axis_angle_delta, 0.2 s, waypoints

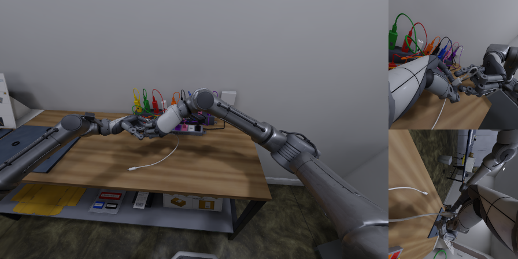R 533 210 183, 31 82 -48, -94 33 -4, 15, tips 15 29 134, 16 73 136, 7 47 80, -11 43 71. L 535 219 159, -28 -89 -36, -95 30 0, 3, tips 18 -38 122, 19 -65 123, 7 -49 68, -12 -47 60. Base. Head 4 42. Camera 138 9 555, 74 5 -67, 7 -100 0

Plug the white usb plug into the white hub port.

right position: 0.0 0.0 0.0; rotation: 0.94 -0.12 0.32 0.1; thumb: 0.0 0.0 0.0; index: 0.0 -0.1 0.0; middle: 0.0 0.0 -0.1; ring: 0.0 0.0 0.0
left position: 0.0 -0.1 0.0; rotation: 0.90 -0.42 -0.06 0.1; gripper: 0.0; thumb: 0.1 -1.5 -0.5; index: 0.2 1.4 -0.6; middle: 0.0 0.0 0.0; ring: 0.0 0.1 0.0
base: 0.0 0.0 0.0
head: -0.1 0.0
